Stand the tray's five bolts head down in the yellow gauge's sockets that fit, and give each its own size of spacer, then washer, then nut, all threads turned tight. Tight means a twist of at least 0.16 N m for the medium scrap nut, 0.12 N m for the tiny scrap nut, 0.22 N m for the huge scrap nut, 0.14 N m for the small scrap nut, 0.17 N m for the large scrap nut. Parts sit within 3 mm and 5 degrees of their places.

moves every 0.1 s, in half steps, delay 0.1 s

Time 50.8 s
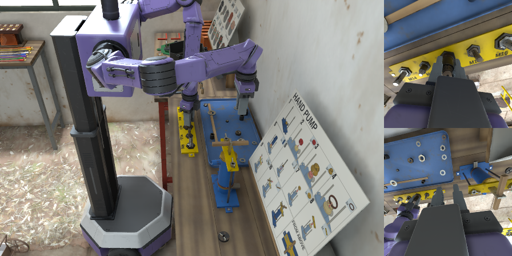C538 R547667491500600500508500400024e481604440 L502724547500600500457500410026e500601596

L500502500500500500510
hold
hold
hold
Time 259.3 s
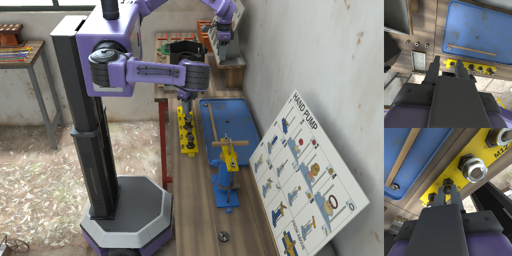C538 R500721563500600500447500415016e506631488 L538668598500600500508500400036e485606663

hold
R500500500
R500500500500500500500
R500498500500474500500e500508494
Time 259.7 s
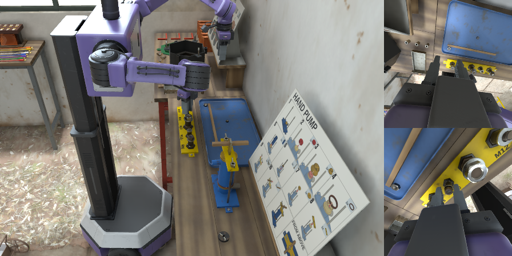C538 R500721564501600500447500415026e506631487 L538668598500600500509500400036e485606663

R500498500500428500500
R498500499500384500500e498520490
R498500499499360502500e496528492
R498500499497352500500
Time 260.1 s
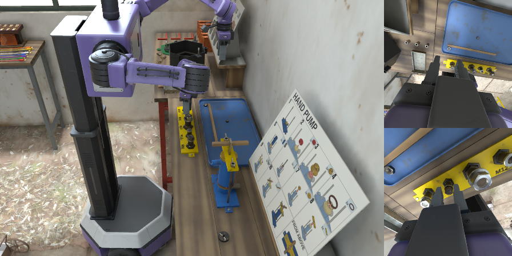C538 R500721564500600500486500401026e506632487 L538668598500600500509500400036e485606663

R500500500498350499500e496526492
R500500500498348499500e496524492
R500502500500348500500
R500500500500348500500e495524493
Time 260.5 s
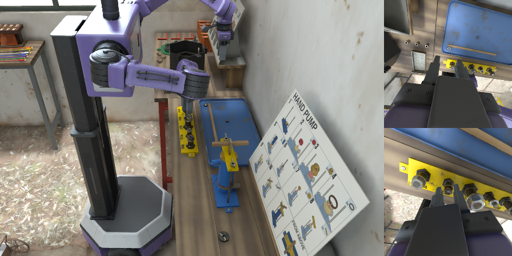C538 R500721563500600500566500425026e506637485 L538668598500600500508500400036e485606663

R500500500500348500500e495522490
R500500500498348499500e495522493
R500500500498348499500e495520493
R500500500498348499500e495520496
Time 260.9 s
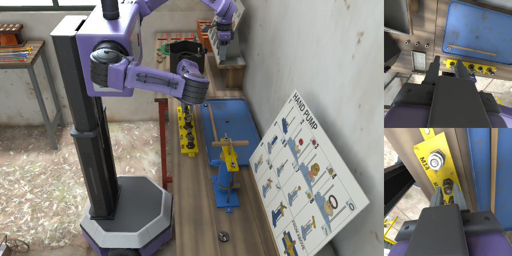C538 R500721563500600500600500503026e505640484 L538668598500600500509500400036e485606663

R500500500499350502500e495520493
R500500500499350502500e495518496
R501500498500350500500e495516493
R500500500500348500500e494520495
